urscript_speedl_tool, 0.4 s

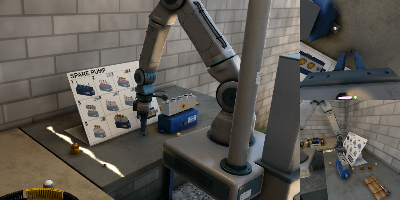R -6 551 1226, 1 100 1, -8 1 -100, 26. Base. Camera 587, 1 33 94, 100 -4 0

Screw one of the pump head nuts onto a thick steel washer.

speedl(in_tool([0.007, 0.003, 0.022, 0.00, 0.00, 0.02]), a=5)
rq_move(195)
set_base([0.000, 0.000, 0.000])
